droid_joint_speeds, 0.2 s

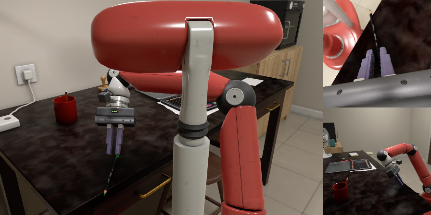R joints 14 28 82 88 9 99 -105, 251 323 49, -61 4 -79, 7 100 0, 13. Torso joints 185. Camera -387 211 435, 93 -3 -37, -3 -100 1

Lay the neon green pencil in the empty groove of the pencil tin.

[-0.01, 0.06, -0.04, 0.09, -0.06, -0.09, -0.05, 0.73, 0.000]
